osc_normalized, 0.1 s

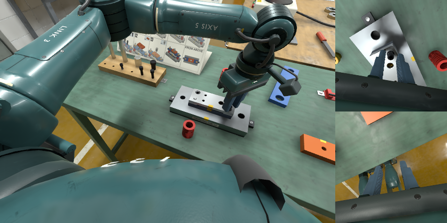R 309 -266 146, 0 0 -100, -23 -97 0, 36. L 427 -20 77, 2 1 -100, -75 66 -1, 23. Base. Head 24 52. Camera 98 31 406, 56 25 -79, 41 -91 0

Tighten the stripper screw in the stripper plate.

[0.000, 0.000, 0.000, 0.000, 0.000, 0.000, 0.35, 0.000, 0.000, 0.000, -0.011, 0.007, 0.240, 0.58, 0.000, 0.000, 0.000, 0.000, 0.000]
